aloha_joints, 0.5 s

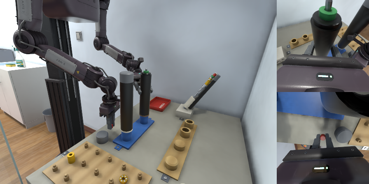R joints -14 6 -12 80 -5 -65 20, 328 -179 31, 0 0 -100, -4 -100 0, 18. L joints -8 4 -23 83 -24 -14 -7, 465 -59 189, 57 -66 -48, -76 -65 0, 53. Torso joints 929. Base. Camera 617 -699 420, -27 90 -34, 96 29 3
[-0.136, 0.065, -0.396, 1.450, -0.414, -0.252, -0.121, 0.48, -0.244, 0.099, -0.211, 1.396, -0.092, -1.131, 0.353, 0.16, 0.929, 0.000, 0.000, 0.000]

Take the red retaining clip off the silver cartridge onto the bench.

[-0.130, 0.064, -0.397, 1.434, -0.412, -0.268, -0.120, 0.39, -0.197, 0.090, -0.220, 1.275, -0.085, -1.061, 0.347, 0.28, 0.929, 0.000, 0.000, 0.000]
